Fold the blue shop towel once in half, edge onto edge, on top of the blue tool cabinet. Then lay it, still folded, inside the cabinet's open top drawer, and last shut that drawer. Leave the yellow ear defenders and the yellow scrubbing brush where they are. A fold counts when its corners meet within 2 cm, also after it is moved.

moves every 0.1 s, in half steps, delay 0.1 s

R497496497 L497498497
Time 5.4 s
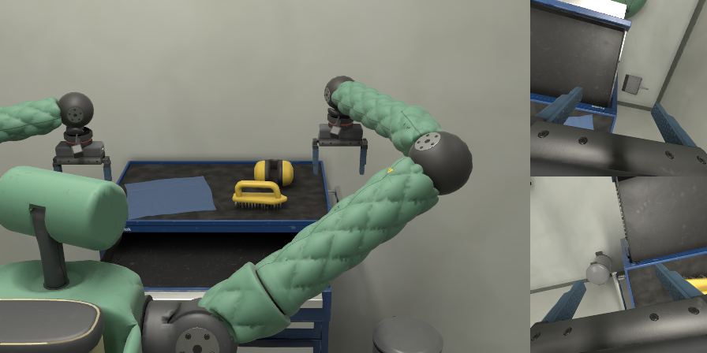C524 R545675649500600500400500502110e576618525 L381680632500600500400500502110e263643590

R498496496
hold
R502496495500502500500
R504494494502504499500
R507492490502504499500
R508492488502504499500
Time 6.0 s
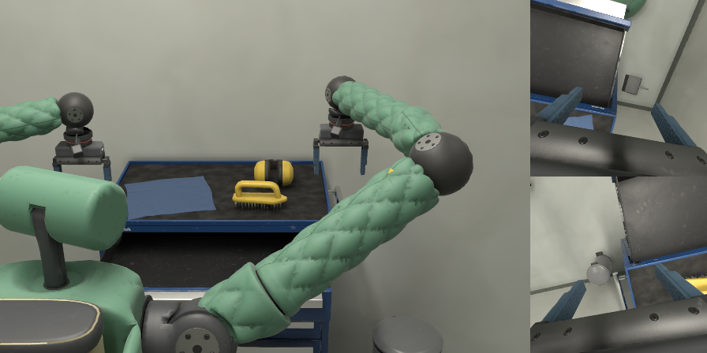C524 R546675649500600500400500504110e577618524 L381680632500600500400500502110e263643590

R511492486500506500500
R513492485502508499500
R517492484502510499500e498496496
R518490481503510501500
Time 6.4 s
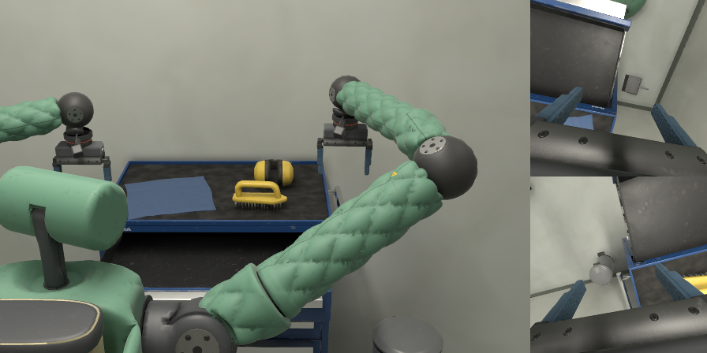C524 R549674646500600501400500508110e578619522 L381680632500600500400500502110e263643590

R519488479503512501500
R521492478502512499500
R523492477502512499500e502500490
R524492474503514501500e503502488
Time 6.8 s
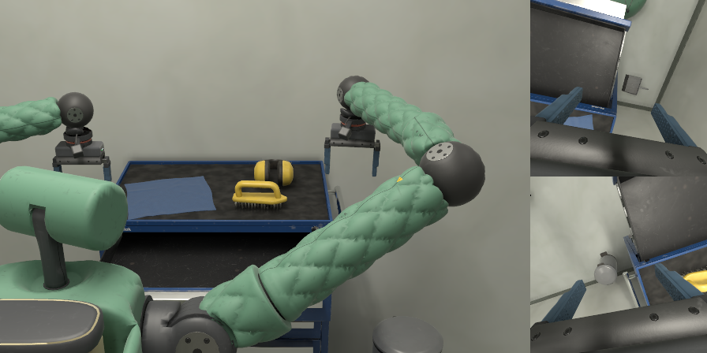C524 R553673643500600503401500516110e580620516 L381680632500600500400500502110e263643590

R525490473503516501500e506504484
R527492471503516501500e508508483
R527494471503516501500e508508483
R526496469503518501500e509510481
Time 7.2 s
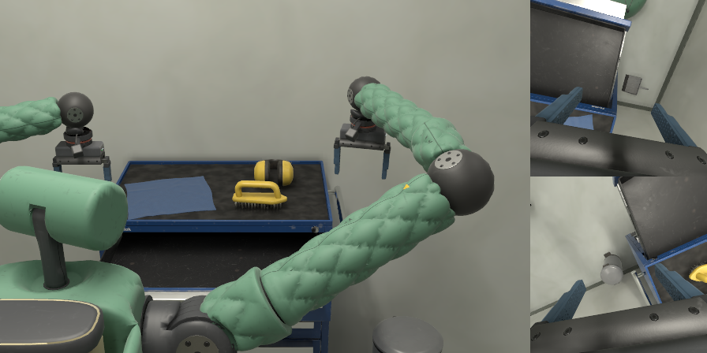C524 R559672638500600505404498527110e582621510 L381680632500600500400500502110e263643590

R526494469503518503500e509512481
R528496468503520503500
R527500466502520504500
R525500467502520504500
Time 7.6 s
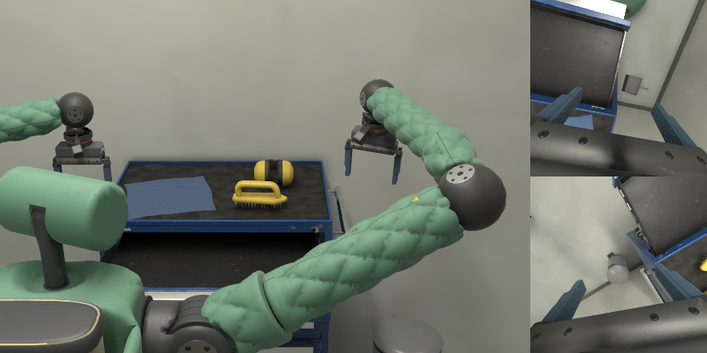C524 R565672632498600507408496539110e585625502 L381680632500600500400500502110e263644590

R523502468503520503500e510516478
R523504468503520503500
R520504467502520505500
R519508468502520505500
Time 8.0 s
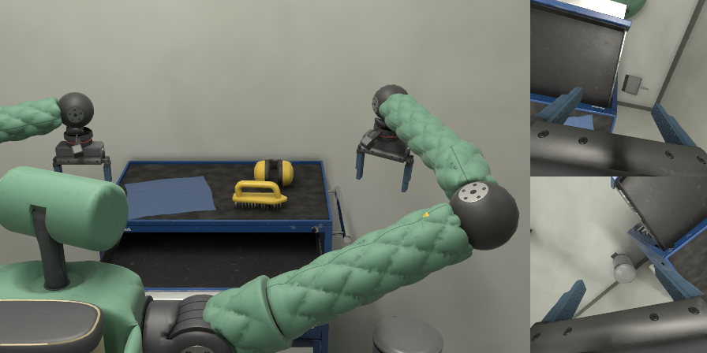C524 R571673625497600509415493552110e589630494 L381680632500600500400500502110e263644590

R518510470502522505500
R516512471502522505500
R512512473502520505500
R508514474502520505500
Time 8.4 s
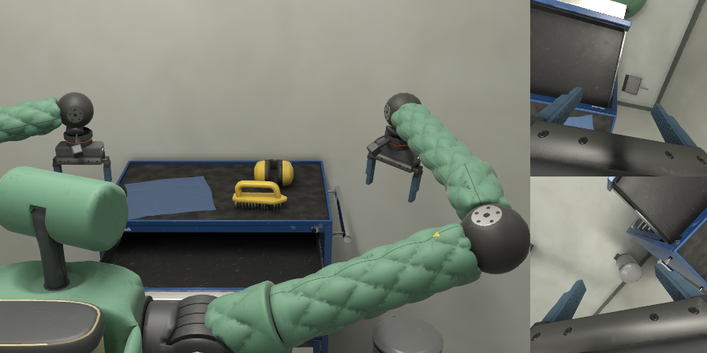C524 R575676620494599512425488565110e592638488 L381680632500600500400500502110e263644590

R507516475501520508500e513536490
R504516479501520508500e515542494
R503518481501520508500e515546495
R499518483501520506500e514544496
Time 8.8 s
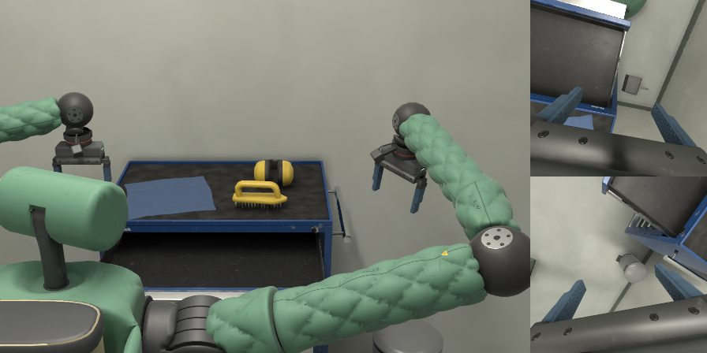C524 R577680615491598515436483575110e595646482 L381680632500600500400500502110e263644590

R494518485501518508500e513546501
R488520488501518508500e514550502
R487518490501518508500e514550507
R485520491499516507500e514554511
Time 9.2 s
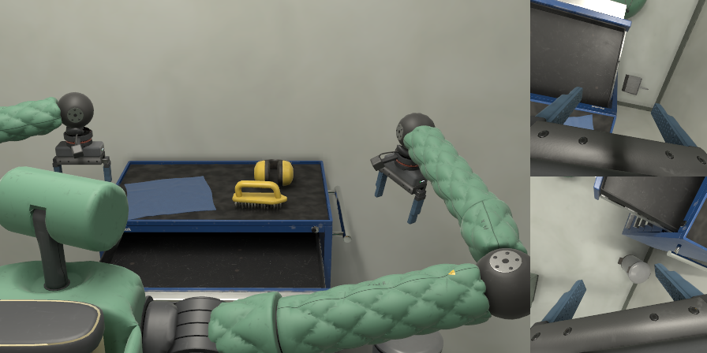C524 R576684613487598517448479582110e597655479 L381680632500600500400500502110e263644590

R481520491499512507500e514558516
R477520493497510508500e514562522
R474516496497508508500e513560525
R471516499497508508500e512560527
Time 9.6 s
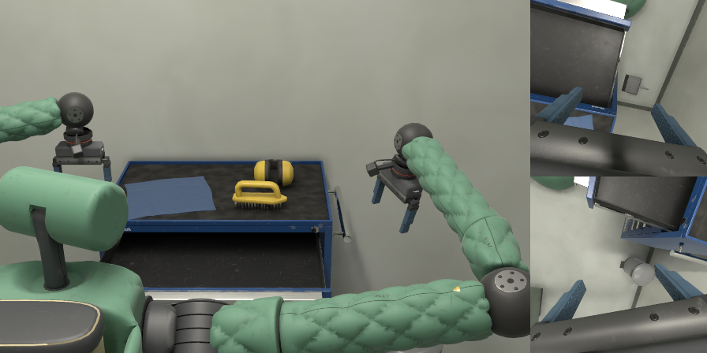C524 R573689612483597518458477587110e599664479 L381680632500600500400500502110e263644590

R470514500498508505500e511560530
R468512501498508505500e509556535
R464510503498508505500e507550536
R461510506496506506500e507550541
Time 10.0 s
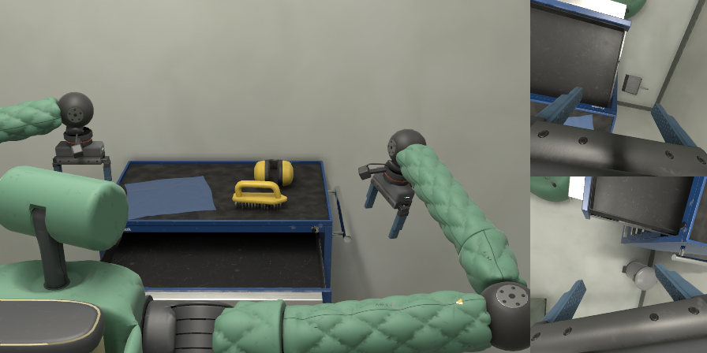C524 R567693612480596517464476590110e601672482 L381680632500600500400500502110e263644590

R461506506497506503500e506548543
R459504507497506503500e504544544
R458502508497504503500e504538544
R458500510497504503500e502534545
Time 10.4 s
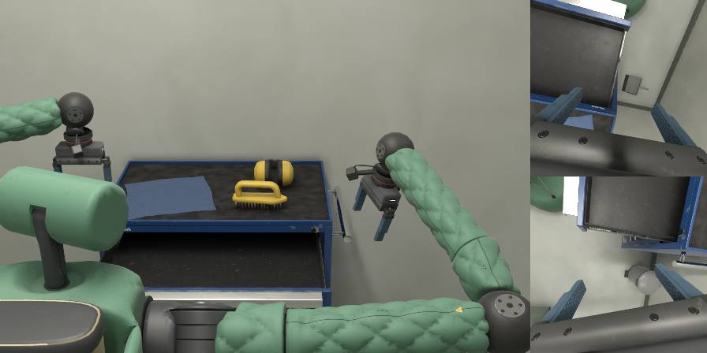C524 R559695614477596516469477592110e602680488 L381680632500600500400500502110e263644590

R458496510499504503500
R458496508498504501500
R456494509498504501500e498528549
R458492508497504499500e497520547 Le508500508
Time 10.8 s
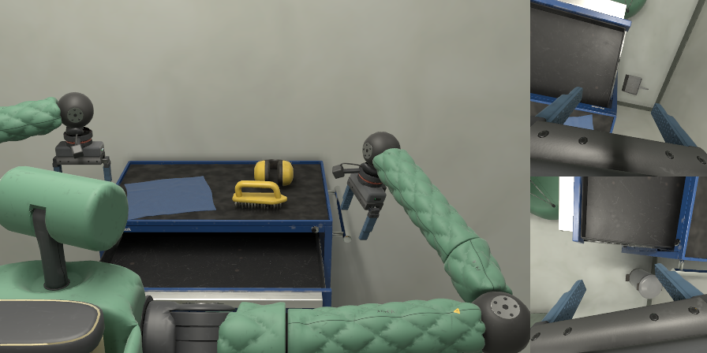C524 R551696616476596515472478594110e602685495 L381680632500600500400500502110e263644590

R458490508e497518547
R453488508499504498500e496516550 Le510504507
R454488509499504498500e494514551
R459486507e496510545
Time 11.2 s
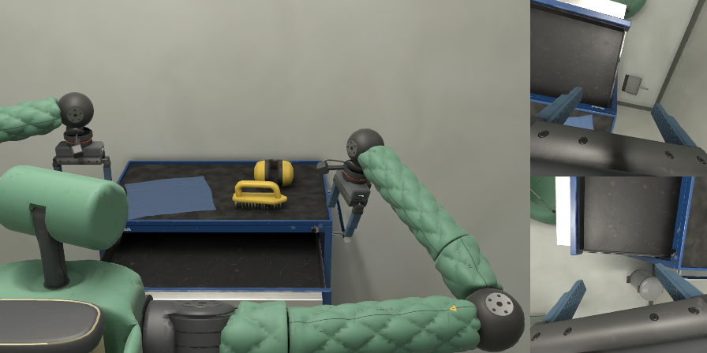C524 R542695619477596514475480595110e602688503 L381680632500600500400500502110e263643590

R459486505499502498500e493504544 Le508502508
R462486504498502496500e495502544
R464486503498502496500e493500543 Le508502508
R465486505499502498500e492500541
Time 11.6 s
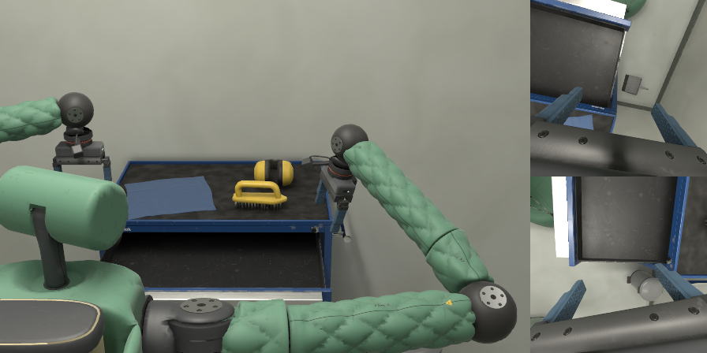C524 R534692620479597514476481595110e601688510 L381680632500600500400500502110e263643590

R467484504501502497500e494496536 Le508504508
R467484504500502496500e492496536
R470484500500504496500e492496536
R472486501e492494532
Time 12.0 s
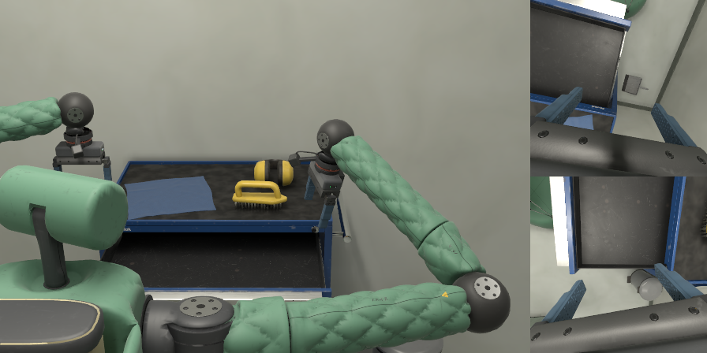C524 R528690622482597514477482596110e600687516 L381680632500600500400500502110e263643590

R474486501501502497500e493494529
R476486500500502496500e493494529
R476488500500502496500e493494529
R478486499e493492525
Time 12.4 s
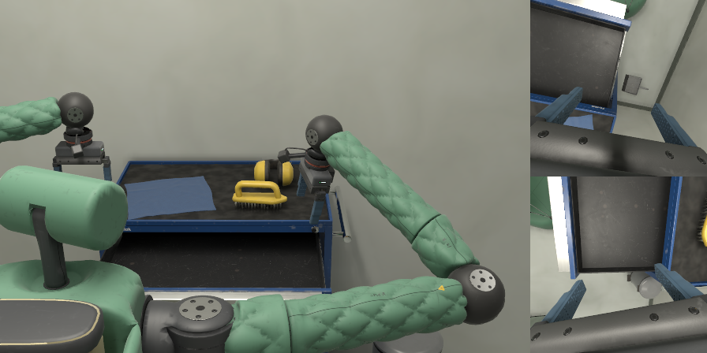C524 R523688622484598515479482596110e599686521 L381680632500600500400500502110e263643590

R479488498501502497500e494494522
R481488497501502497500e493492523
R484488498501500497500
R488490499501500497500
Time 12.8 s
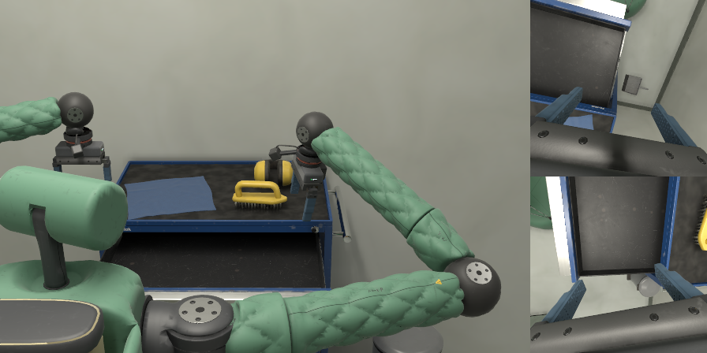C524 R518686622487598515480482596110e598683524 L381680632500600500400500502110e263643590

R488492499501502497500
R490494498
R490492498
R493494499499500498500
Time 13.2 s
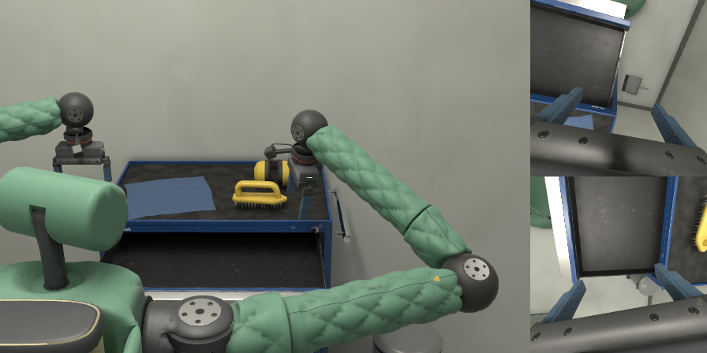C524 R517685623488598516480482596110e597683526 L381680632500600500400500502110e263643590

hold
hold
R498496496
hold
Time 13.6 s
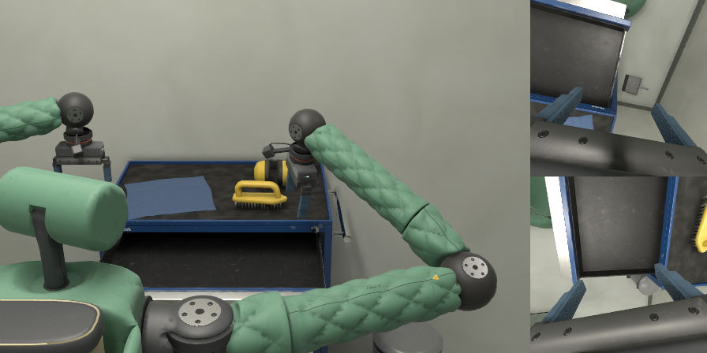C524 R516685623489598515480483596110e597683528 L381680632500600500400500502110e263643590

hold
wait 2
R497494497
R496494495
R496494495
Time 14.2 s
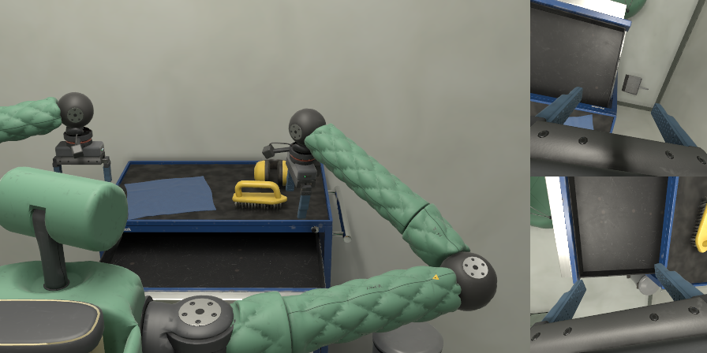C524 R516684622489598515480483596110e597683528 L381680632500600500400500502110e263643590

hold
hold
R483498516500500500495 L502498510500508500496
R468498536499500498486e480490559 L505500522500516500488
R450500559497500497500 L507504536500526500500
